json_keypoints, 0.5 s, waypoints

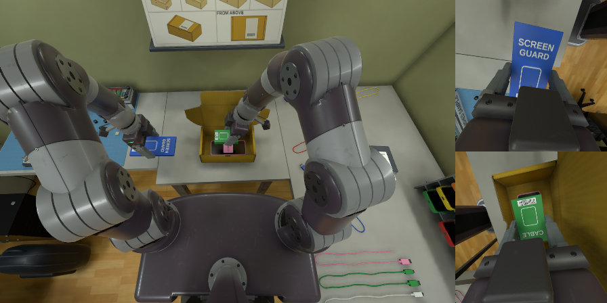R 392 -3 909, 0 35 -94, 100 1 1, 55. L 344 278 923, 0 -17 -99, -100 -1 0, 79. Base. Head 0 63. Camera 5 1 1538, 45 0 -89, 0 -100 0
{"right": {"points": [391.9, -44.8, 1021.2, 354.9, -3.7, 908.3, 429.7, -2.8, 908.9]}, "left": {"points": [343.6, 298.0, 1040.8, 294.6, 277.2, 922.4, 393.3, 278.0, 922.6]}, "base": [0.0, 0.0, 0.000], "head": [0.002, 1.100]}

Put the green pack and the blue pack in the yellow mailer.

{"right": {"points": [391.8, -46.0, 1005.4, 356.3, -4.9, 892.6, 428.1, -4.0, 893.2]}, "left": {"points": [343.8, 298.1, 1040.8, 295.8, 277.3, 922.4, 392.5, 278.1, 922.6]}, "base": [-0.1, 0.0, -0.001], "head": [0.004, 1.098]}
